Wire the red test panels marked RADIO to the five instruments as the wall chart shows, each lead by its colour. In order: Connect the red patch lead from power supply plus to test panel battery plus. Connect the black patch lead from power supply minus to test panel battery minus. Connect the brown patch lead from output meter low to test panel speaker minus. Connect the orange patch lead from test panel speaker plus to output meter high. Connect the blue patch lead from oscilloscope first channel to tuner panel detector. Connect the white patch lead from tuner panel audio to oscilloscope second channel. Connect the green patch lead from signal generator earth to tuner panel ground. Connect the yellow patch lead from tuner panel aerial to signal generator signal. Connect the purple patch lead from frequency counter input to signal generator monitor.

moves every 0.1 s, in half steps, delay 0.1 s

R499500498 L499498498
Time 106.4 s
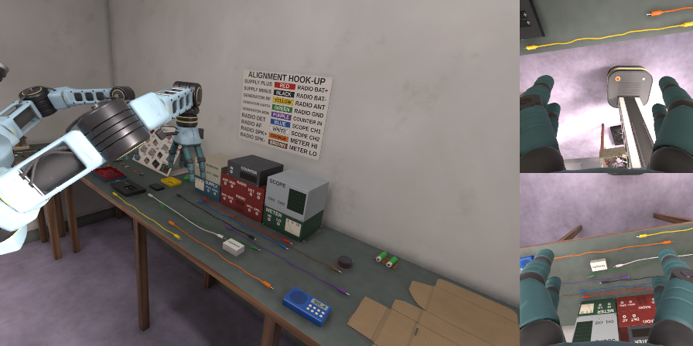C519 R457569450501600500431501572112t519434631i519566631m481566631r481434631e444527376 L380582515500600500569500428112t519566631i519434631m481434631r481566631e305539509

R498496497 L499494498
R498484497e500486503 L499484498e503486500
R499468498e500470503 L498470497e503470500
R499452498e501454504 L499452496e503454500
R499438498e499446506 L499438496e504444499
R498432497e498442504 L499432498e504440499
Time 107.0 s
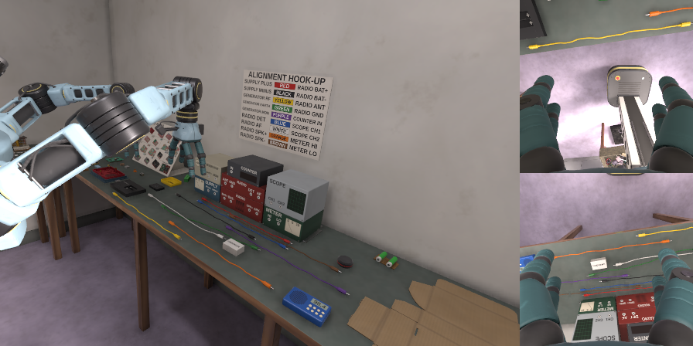C519 R457562450501600500431501572112t519434631i519566631m481566631r481434631e444521376 L380575515500600500569500428112t519566631i519434631m481434631r481566631e305533509

R500434497e498442504 L499434498e504440499
R500440497e500444503 L499440498e504442499
R500442497e500446503 L499442498e504444499
R498446497e500448503 L499444498e503446500
R498446497e500448503 L499444498e503448500
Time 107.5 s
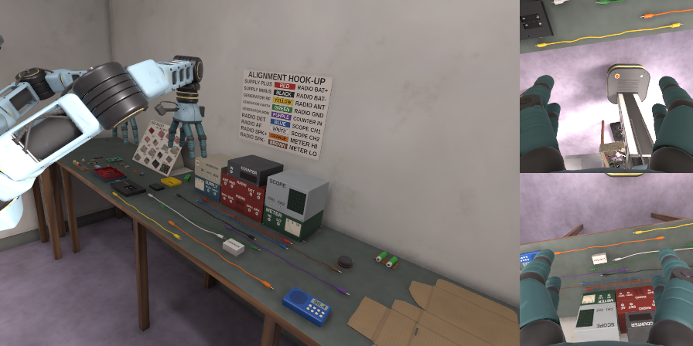C519 R458549450500600500431501572112t519434631i519566631m481566631r481434631e443509376 L380562515500600500569500428112t519566631i519434631m481434631r481566631e305521509

R498448497e500448503 L499446496e503448500
R499446498e501448504 L499448496e503448500
R499450498e502448503 L499450496e503448500
R499458498e504450502 L499458498e501448502
R499472498e503466500 L499472498
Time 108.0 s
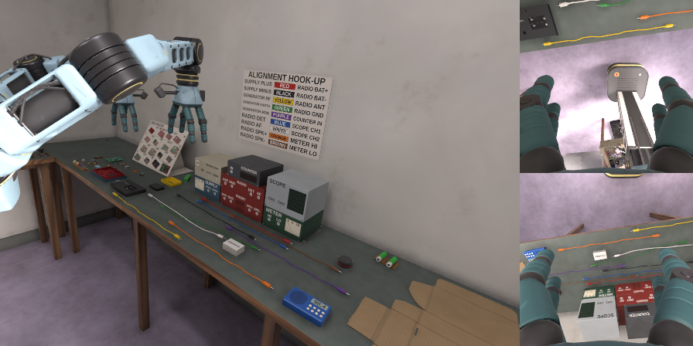C519 R457539450501600500431501572112t519434631i519566631m481566631r481434631e444498376 L380552515500600500569500428112t519566631i519434631m481434631r481566631e305510509

hold
hold
hold
R498498497
L503502490496500498500
L511510474487496493500
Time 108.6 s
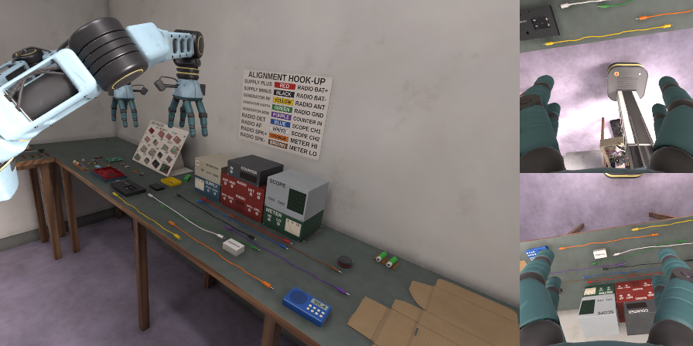C519 R457537450501600500431501572112t519434631i519566631m481566631r481434631e444495376 L380550515500600499569499428112t519566631i519434631m481434631r481566631e305507509

L522520453473492485500
L535526428455486477500
L548526402437478470500
L559516379416468466500
L566494369398454465500
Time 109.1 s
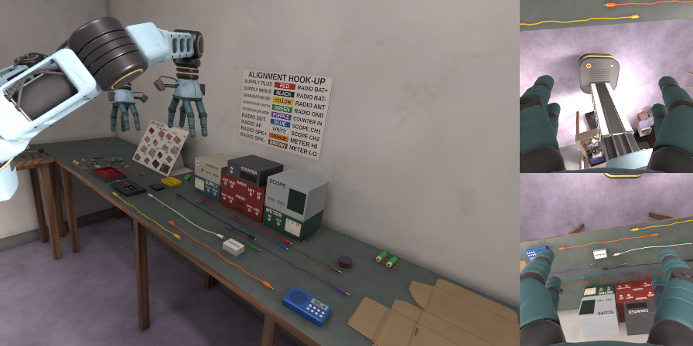C519 R457537450500600500431501572112t519434631i519566631m481566631r481434631e444495376 L390555496520590462575461447112t519566631i519434631m481434631r481566631e303514511

L570464371377440468500
L571430392361424476500
L571404435343410489500
L569394495329398508500
L565408561315392526500
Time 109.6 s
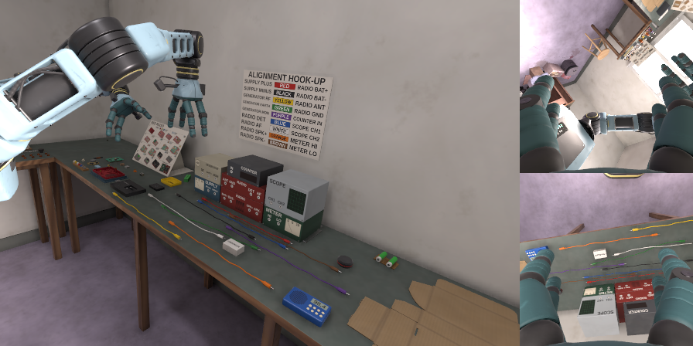C519 R457537450500600500431501572112t519434631i519566631m481566631r481434631e444495376 L405540478561529426574444538112t519566631i519434631m481434631r481566631e295528514

Re501502504 L556446619308388542500e437574488
L546502651309390553500
L533560651320396565500
L523606621338406571500
L511638577360418577500e503536498
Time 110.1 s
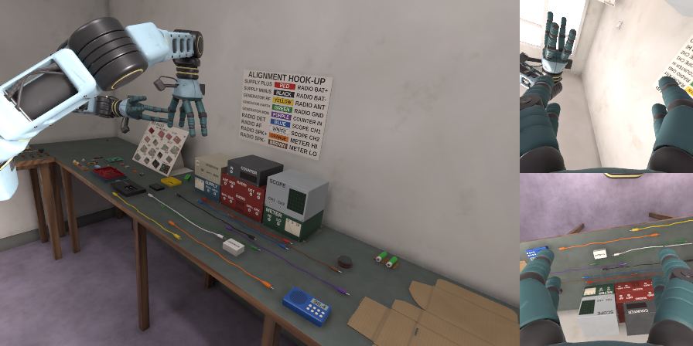C519 R457537450501600500431501572112t519434631i519566631m481566631r481434631e444496376 L416543508600500491506569572112t519566631i519434631m481434631r481566631e285540511

L497654535379428583500e518532504
L475662504396436588500e528526506
L446662486407438592500e530520507
L416658479416438595500
L386648479423436594500
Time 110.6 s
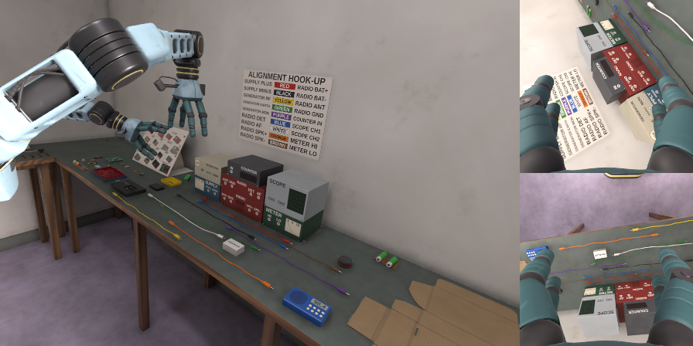C519 R457537450500600500431501572112t519434631i519566631m481566631r481434631e444496376 L410574511582556513443582505112t519566631i519434631m481434631r481566631e289545512

L364632481433434594500
L351610483443434589500
L351586483455438585500
L359562484463444576500
L376542487473452566500
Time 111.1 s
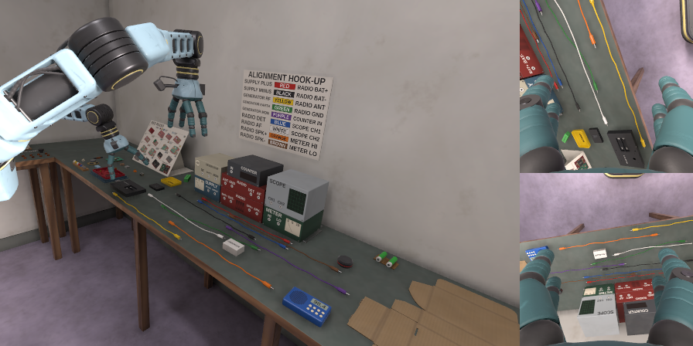C519 R457537450501600500431501572112t519434631i519566631m481566631r481434631e444496376 L380598507529596507419528448112t519566631i519434631m481434631r481566631e288545512

L399526487481460555500
L426514489489472541500
L454506493492482526500
L476502495
hold
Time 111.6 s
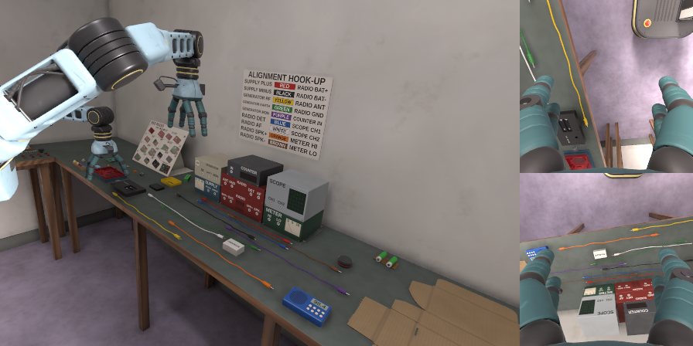C519 R457537450501600500431501572112t519434631i519566631m481566631r481434631e444496376 L364601505501600500428501431112t519566631i519434631m481434631r481566631e287545512

hold
L499498498501500502500
hold
hold
R499500498501500502500
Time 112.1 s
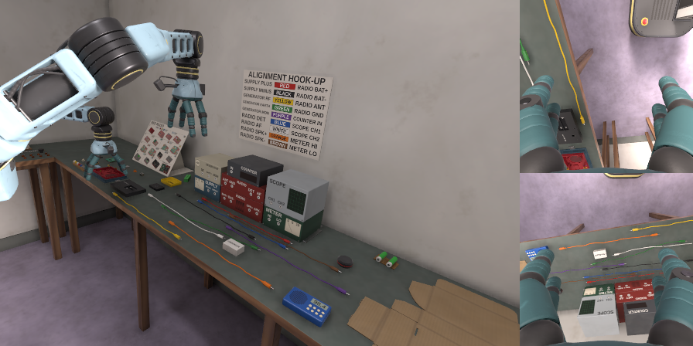C519 R457537450501600500431501572112t519434631i519566631m481566631r481434631e444496376 L364601506500600500428500431112t519566631i519434631m481434631r481566631e288545512

R491508505505496506500
R479518516513492517500e510512497
R463530531525486529500e518522491
R447538546538482544500e526532485
R431538558551482557500e534546479
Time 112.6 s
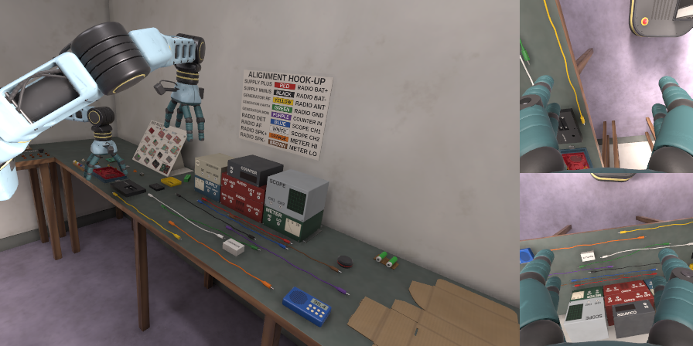C519 R452542455486599510427483566112t519434631i519566631m481566631r481434631e446499374 L364601506500600500428500431112t519566631i519434631m481434631r481566631e288545512

R420526567564486570500e538558471
R417504576577494577500e542570463
R422474582587506584500e543580457
R430434586594522589500e540588454
R445388583595536594500
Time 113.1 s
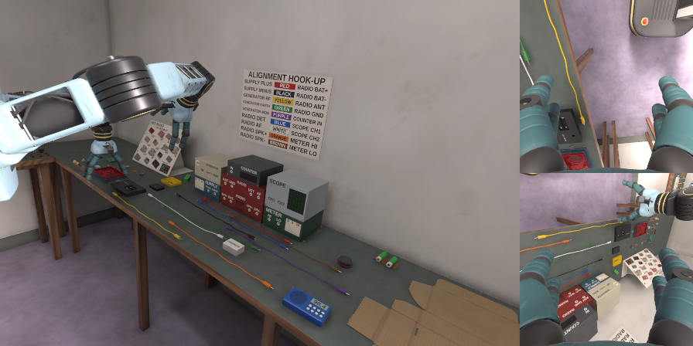C519 R434541473441560554452420536112t519434631i519566631m481566631r481434631e454512367 L364601506500600500428500431112t519566631i519434631m481434631r481566631e288545512

R470346569593550598500 L498500497
R508322544584564599500
R559332511567576600500
R604370478543584598500
R632426449516586593500
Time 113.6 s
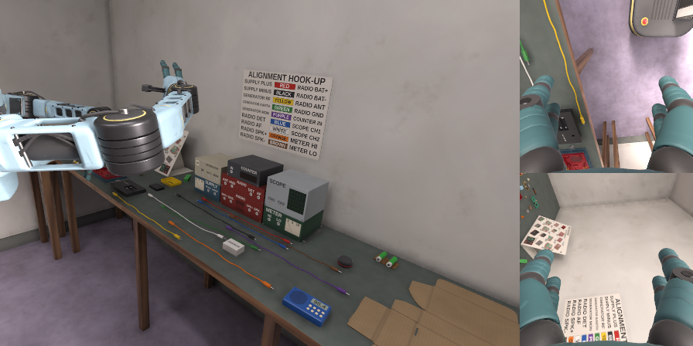C519 R440504482469477592529405486112t519434631i519566631m481566631r481434631e459532358 L364601505500600500428500431112t519566631i519434631m481434631r481566631e288545512

R637480425493582586500e490590435
R616524411472576572500e486576435
R588588415446566554500e483558442
R564680433412554540500e487534460
R544772436380540534500
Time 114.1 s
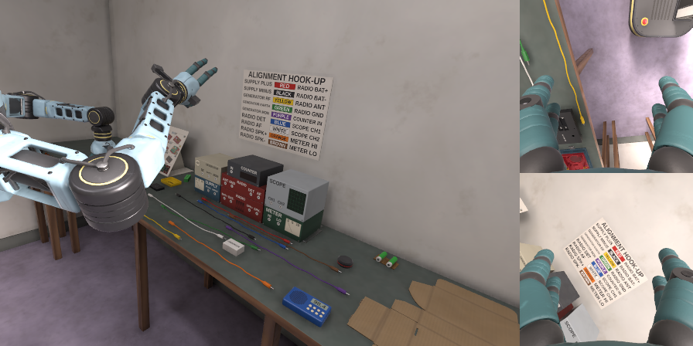C519 R463521467525508597560421491112t519434631i519566631m481566631r481434631e456545344 L364601505500600500428500431112t519566631i519434631m481434631r481566631e288545512

R519830417359524533500
R491836380352510533500e496502485
R465800346356498532500e498496491
R449742325369490533500e498498494
R440684324383486532500e500498500
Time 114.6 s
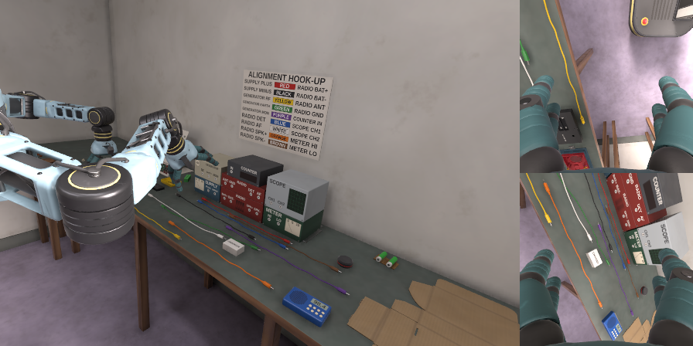C519 R460585440518588545575458552112t519434631i519566631m481566631r481434631e455545339 L364601505500600500428500431112t519566631i519434631m481434631r481566631e288545512

R443630340402484530500
R450588367422484527500
R462556401443488521500
R474530437464492515500
R487514467
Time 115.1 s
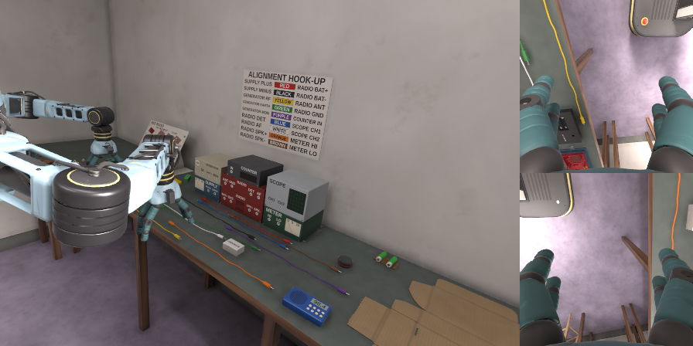C519 R451601417501600504572496569112t519434631i519566631m481566631r481434631e454546338 L364601505500600500428500431112t519566631i519434631m481434631r481566631e288545512

R495504486
hold
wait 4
R498498497
hold
hold
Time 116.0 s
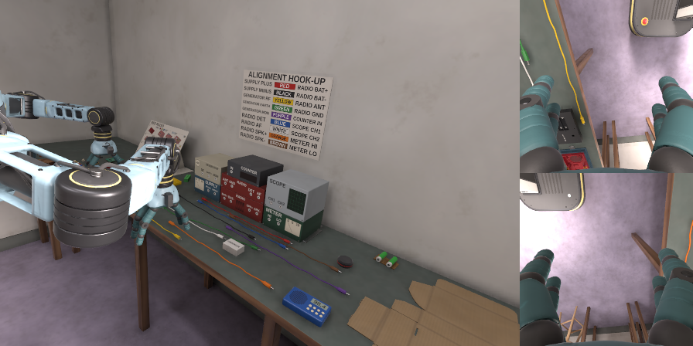C519 R451601415500600500572500569112t519434631i519566631m481566631r481434631e454546338 L364601505500600500428500431112t519566631i519434631m481434631r481566631e288545512

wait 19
E498498
E487488
E474476
E469472
hold
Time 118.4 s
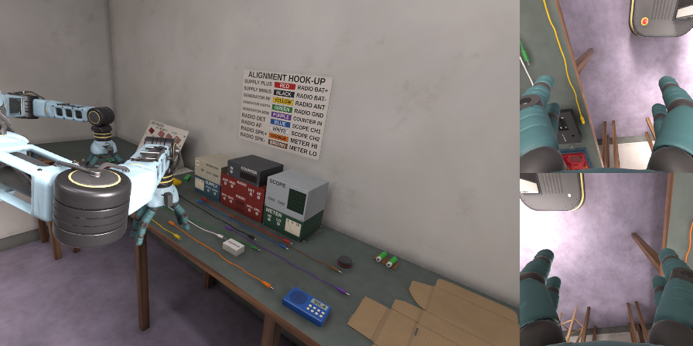C519 R451601415500600500572500569112t519434631i519566631m481566631r481434631e454546338 L364601505500600500428500431112t519566631i519434631m481434631r481566631e288545512

hold
hold
hold
hold
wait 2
B501500500
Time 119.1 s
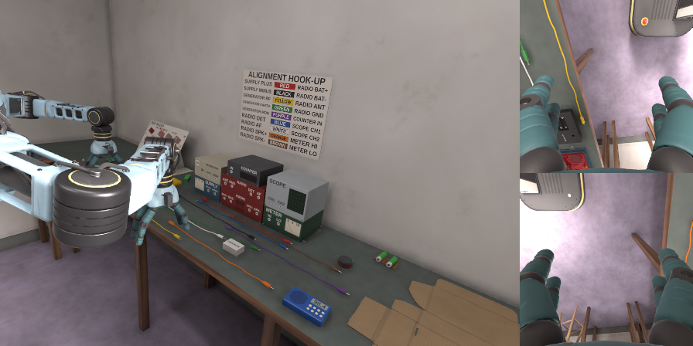C519 R451601415500600500572500569112t519434631i519566631m481566631r481434631e454546338 L364601505500600500428500431112t519566631i519434631m481434631r481566631e288545512

B506500501
B513499503
B521498505
B528497506
B536497508
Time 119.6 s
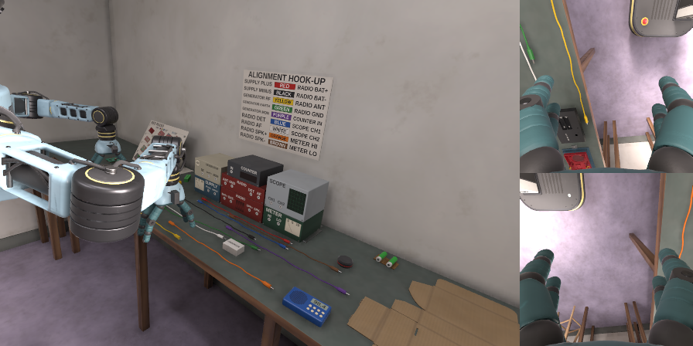C519 R456601421500600500571500570112t519434631i519566631m481566631r481434631e461546345 L369601511500600500429500430112t519566631i519434631m481434631r481566631e293545516

B542497509
B547497511
B552496512
B556496512
B558496512
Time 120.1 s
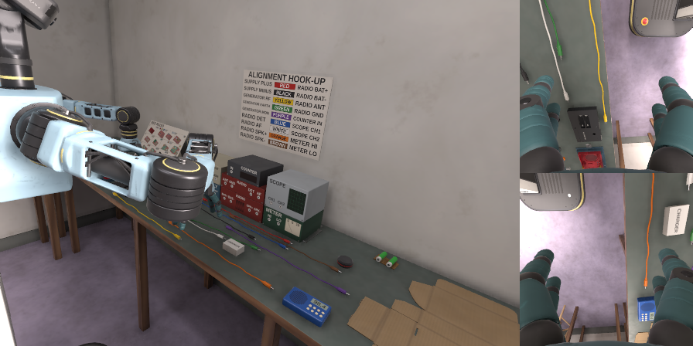C519 R475601443500600500568500573112t519434631i519566631m481566631r481434631e482546366 L384601528500600500432500427112t519566631i519434631m481434631r481566631e307545531

B560496513
B561496514
B560496514
B558496513
B556496512
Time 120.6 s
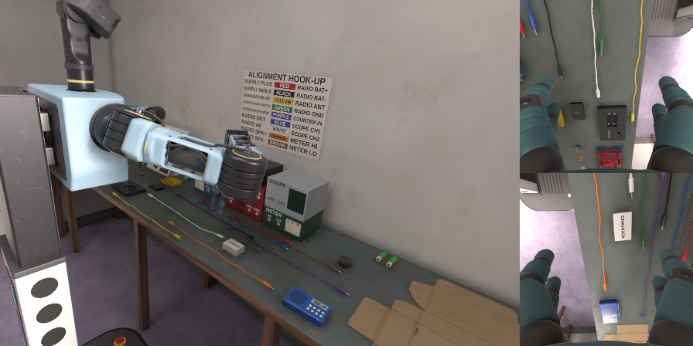C519 R496601470500600500565500576112t519434631i519566631m481566631r481434631e507546394 L401601551500600500435500424112t519566631i519434631m481434631r481566631e324545550

B552496511
B547496510
B542497509
B536497508
B528498507
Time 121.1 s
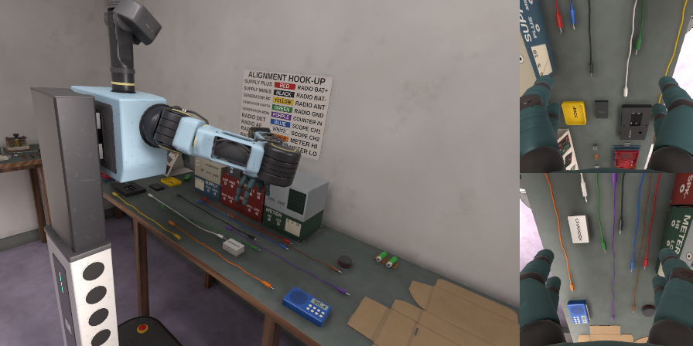C519 R513601493500600500562500579112t519434631i519566631m481566631r481434631e525546415 L414601570500600500438500421112t519566631i519434631m481434631r481566631e337545564

B521498505
B513499503
hold
hold
hold
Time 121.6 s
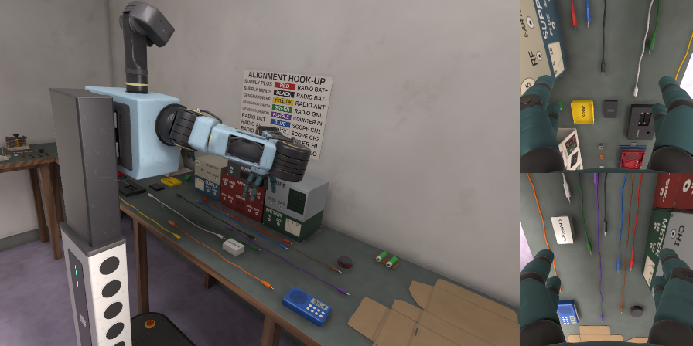C519 R515601496500600500561500579112t519434631i519566631m481566631r481434631e530546421 L416601573500600500439500421112t519566631i519434631m481434631r481566631e339545568

E499508
E497530
E495557
E494573
E494567
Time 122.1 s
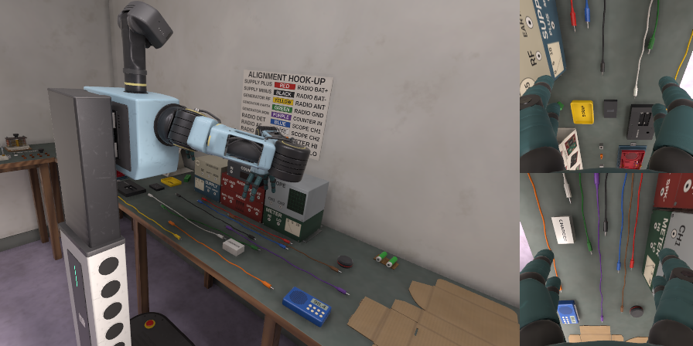C519 R515601497500600500561500579112t519434631i519566631m481566631r481434631e530546421 L416601573500600500439500421112t519566631i519434631m481434631r481566631e340545568

hold
hold
hold
hold
hold
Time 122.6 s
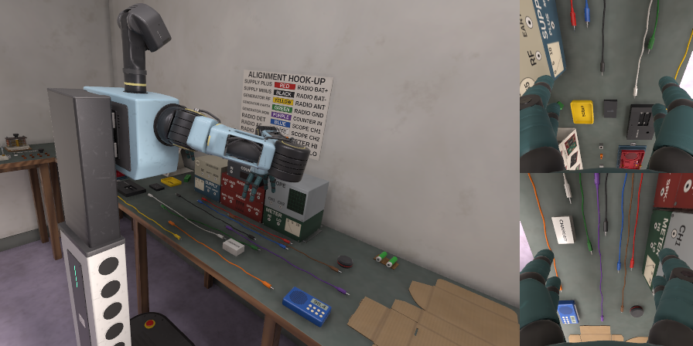C519 R515601497500600500561500579112t519434631i519566631m481566631r481434631e530546421 L416601573500600500439500421112t519566631i519434631m481434631r481566631e340545568

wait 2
R503504498500494500500t500509500i500491500m500491500r500509500 L503504498500506500500t500491500i500510500m500510500r500491500
R506510498500488500500t500512500i500488500m500488500r500512500 L508510497500512500500t500488500i500512500m500512500r500488500
R512516496499478498500t500511500i500488500m500488500r500512500 L512516496501522502500t500489500i500512500m500512500r500488500
R515520496499472498500t500511500i500489500m500489500r500511500 L516520495501528502500t500489500i500511500m500511500r500489500
R518526494499464498500t500511500i500489500m500489500r500511500 L519526493501536502500t500489500i500511500m500511500r500489500
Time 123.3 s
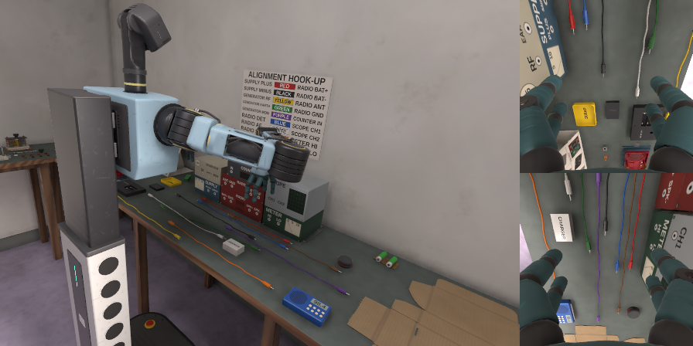C519 R517604496500600500553500585090t519447631i519553631m481553631r481447631e530547421 L418604573499600500431500428091t519553631i519447631m481447631r481553631e342546569

R521530494500458497500t500511496i500489497m500489497r500511497 L524530492503542500500t500489496i500511497m500511497r500489497
R524534492500456497500t500511490i500489492m500489492r500511492 L525532490503544500500t500489489i500511491m500511491r500489491
R525534493500454497500t500516483i500487486m500487486r500513486 L527534492503546500500t500484483i500513486m500513486r500487486
R525534493500454497500t500514484i500485483m500485483r500515483 L528534491503546500500t500486484i500515483m500515483r500485483
R525534493500454497500t500511488i500487486m500487486r500513486 L527534492503546500500t500489488i500513486m500513486r500487486
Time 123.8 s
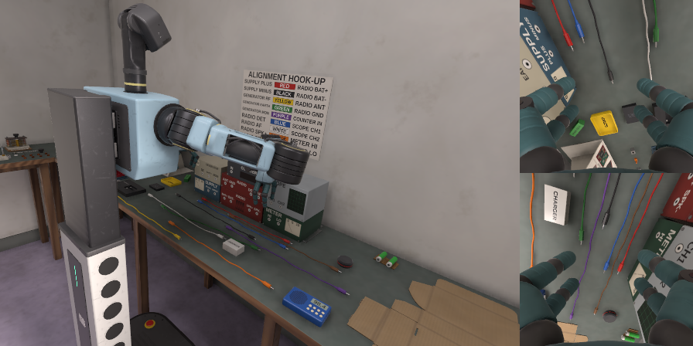C519 R521610495502600500527500596055t519466619i519538623m481537623r481462623e529548420 L423610572499600502414500450055t519534619i519463623m481463623r481537623e348550571

R525534493499454496500t500508492i500490489m500490489r500510489 L528534491503546500500t500491493i500510490m500510490r500490490
R525534493499454496500t500508496i500491493m500492493r500509493 L525534490503546500500t500492496i500509494m500509494r500491494
R524534494500454497500t500509498i500492496m500492496r500508496 L527534492503546500500t500491498i500508496m500508496r500492496
R524534494500454497500t500505499i500492498m500492498r500508498 L527534492503546500500t500495499i500508498m500508498r500492498
R525534493500454497500t500504500 L527534492504546499500t500496499i500502498m500502498r500498498
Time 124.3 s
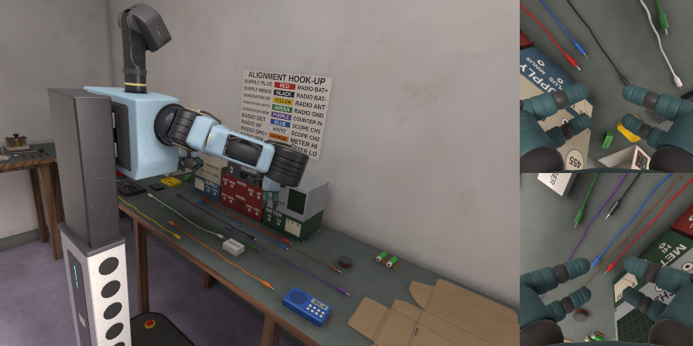C519 R527617495504600500493500600026t519480609i519522609m481523609r481478609e529549419 L429617570499600504402500481026t519520609i519478610m481478610r481522610e354554572

R525534493502454496500t500502499i500498499m500498499r500502499 L525534490504546499500t500492496i500508494m500508494r500491494
R525534493502454496500t500505497i500494496m500494496r500506496 L527534492504546499500t500498499i500503498m500503498r500497498e528508504
R522532493502454496500t500501499i500497499m500497499r500503499 L527534492503546500500t500496498i500509496m500509496r500492496
R525532493502454496500t500499501i500500501m500499501r500500501 L527534492502546499500t500504502i500499503m500499503r500501503
R525534493502454499500 L527534492502546499500t500503502r500502503
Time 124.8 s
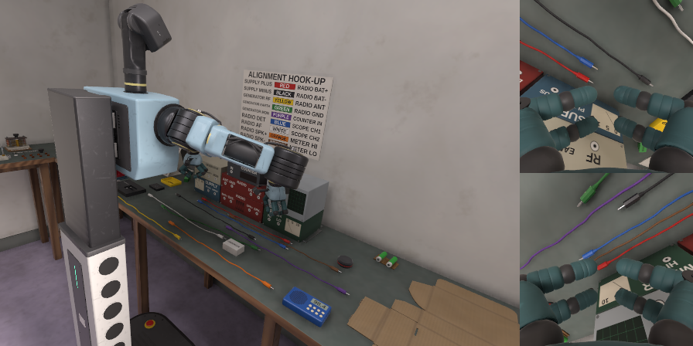C519 R533625493506600502457500590016t519484608i519516607m481516607r481484607e528550418 L436626569501600506402499518012t519514607i519486606m481486606r481514606e360556572

R525534493502454499500i500502502r500498502 L527534492503546498500
R524534494503454498500m500501501 L527534492503546498500
R524538494502454496500 L527538492503546498500
R522546493502456496500 L524546492503544498500
R518558494502464499500e501510514 L519558493502538499500
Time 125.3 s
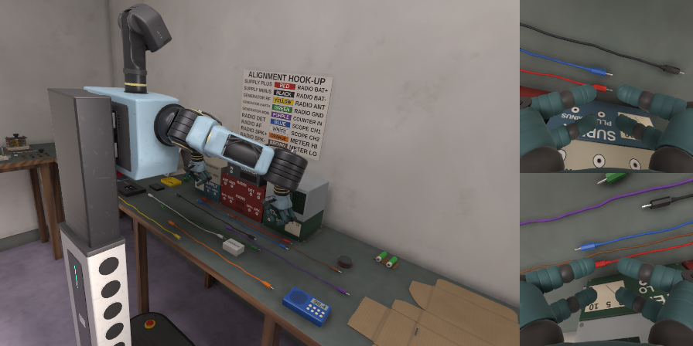C519 R539634492505600505430500571019t519482609i519518609m481517609r481482609e528552418 L442634567504600507413500550019t519517609i519483609m481483609r481517609e366559572

R515564496502472499500 L514566495502528499500
R509560498502484499500 L508560497502518499500
R503548498 L503550498
R500528497502496499500 L500530500
hold
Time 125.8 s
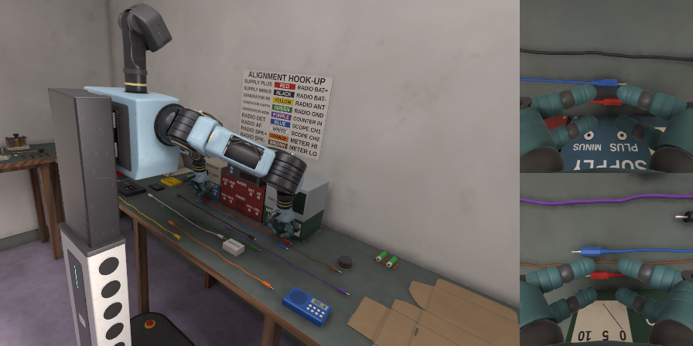C519 R541645492505600507421500562019t519482609i519518609m481517609r481482609e528555421 L444645567505600507421500561019t519517609i519483609m481483609r481517609e370564570

hold
hold
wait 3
R497498502 L497498500
hold
hold
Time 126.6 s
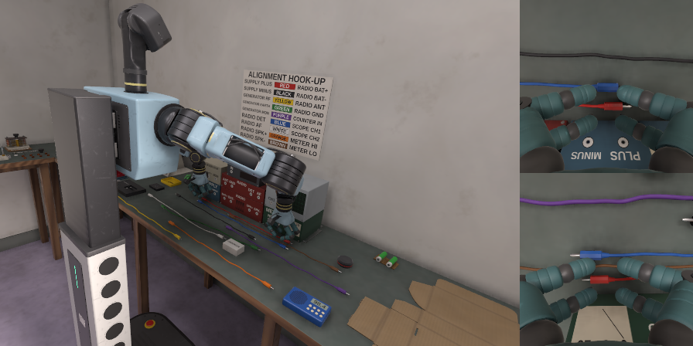C519 R541646492505600507421500561019t519482609i519518609m481517609r481482609e528555421 L444646567505600507421500561019t519517609i519483609m481483609r481517609e370564570

hold
hold
R506502508 L505502506
R513508517 L512508516
R521514527 L521512527
R524518532499502498500 L524518532
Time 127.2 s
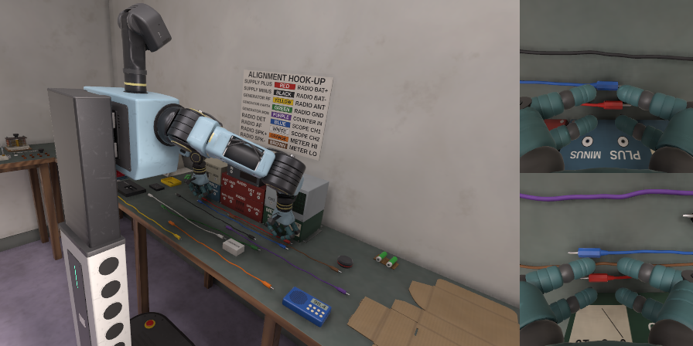C519 R543647495505600507421500561019t519482609i519518609m481517609r481482609e528556424 L446647569505600507421500561019t519517609i519483609m481483609r481517609e372565570

R523524530 L522526528
R518532524 L517532522
R508534514 L510532513
R501530504502498499500 L501528504502502499500
R490518490502494499500 L490518490500506497500
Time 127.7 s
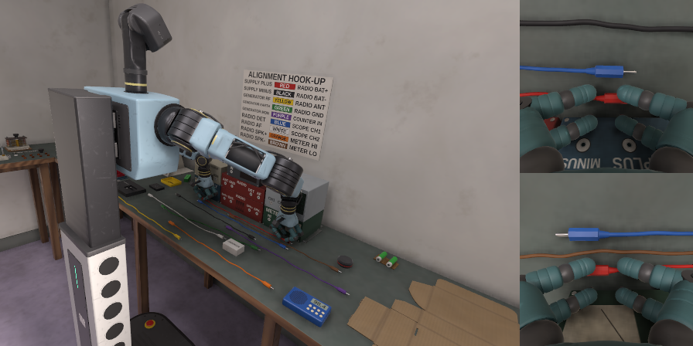C519 R546653499505600506421500561019t519482609i519518609m481517609r481482609e527561430 L449653573505600507421500561019t519517609i519483609m481483609r481517609e376567568

R482508476502488499500 L480510477502512499500e490498503
R472500464500482500500 L471502466500518500500
R466500456500478500500 L468500459500522500500
R463500453500476500500 L464500457500524500500
R463500453500476500500 L466500456500524500500
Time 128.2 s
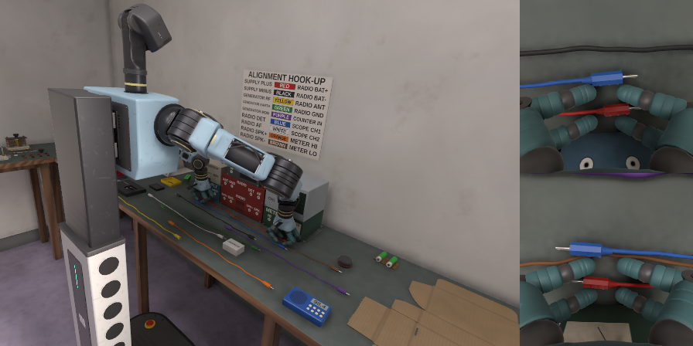C519 R542654494505600507415500553019t519482609i519518609m481517609r481482609e527559424 L445654568506600507428500569019t519517609i519483609m481483609r481517609e372567569

R466500456500478500500 L467500460500522500500
R472498464498482501500 L473498465498518501500
R483484481491490505500 L485484481493510508500
R493470498485502507500 L499470496488498514500
R497466515485518507500 L515466503489482511500
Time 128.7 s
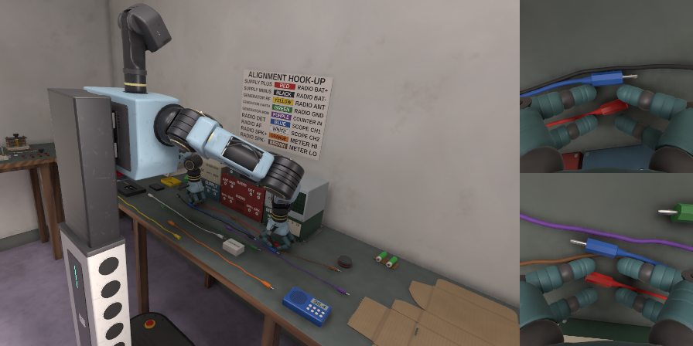C519 R537652487502600504409500542019t519482609i519518609m481517609r481482609e527557420 L440652561504600504437500578019t519517609i519483609m481483609r481517609e369565569

R496472524491534505500 L522472503491466507500
R492478526497542502500 L526478500495458504500
R490482523498548501500 L523482500498450501500
R492488516500570500500e502500516 L516488498500430500500e515504496
R496494508500596500500 L507494499500404500500e506508495
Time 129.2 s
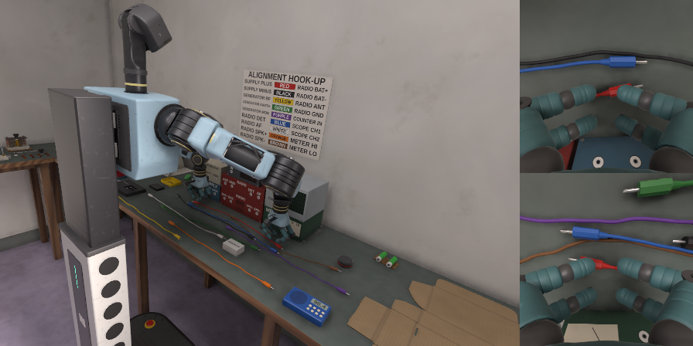C519 R536648491500600500427500568019t519482609i519518609m481517609r481482609e527558424 L445648562500600500416500554019t519517609i519483609m481483609r481517609e373566569

R497498502500620500500 L502498499500380500500
R497500500500632500500 L499500498500368500500
R497498500500638500500 L496500498502362499500
R499498498502638499500 L497500500502362499500
R499498498502632499500 L497498500502368499500e493518491
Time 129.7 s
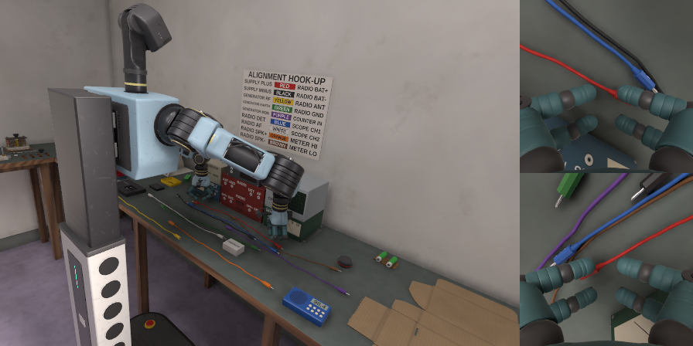C519 R536648492500600500511500599019t519482609i519518609m481517609r481482609e527559424 L445648562500600500406500465019t519517609i519483609m481483609r481517609e372570567

R499498498500618500500 L499500498499382498500
R497500500500582500500 L499500498499418498500
hold
R497498500
hold
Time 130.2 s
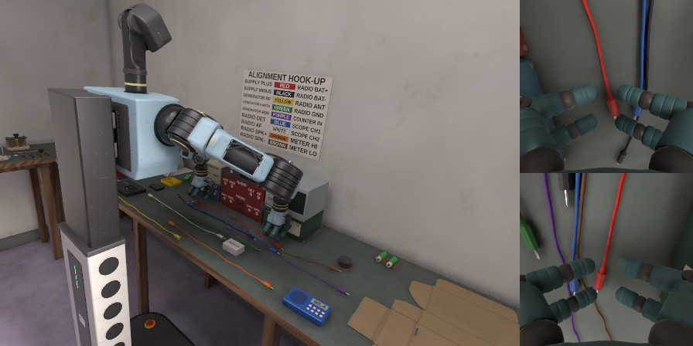C519 R536648492500600500561500579019t519482609i519518609m481517609r481482609e527560423 L445648562500600500438500421019t519517609i519483609m481483609r481517609e371572566

hold
hold
R498504497500508500500 L497504500501490502500
R498510497500518500500 L499508498501480502500
R496516495500526500500 L498514497502470499500
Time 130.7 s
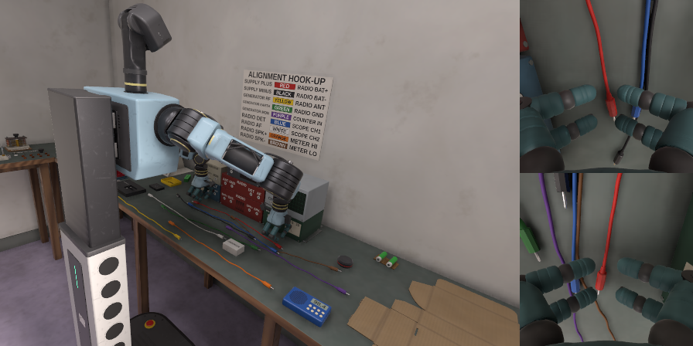C519 R536648492500600500564500577019t519482609i519518609m481517609r481482609e526560423 L445648562500600500442500418019t519517609i519483609m481483609r481517609e372573565

R495520496500530500500 L499518496502466499500
R496528495500524500500e499508511 L498528497502472499500
R498534497500516500500 L498536497500482500500
R499534498 L497536500
R497528500 L499530498500496500500
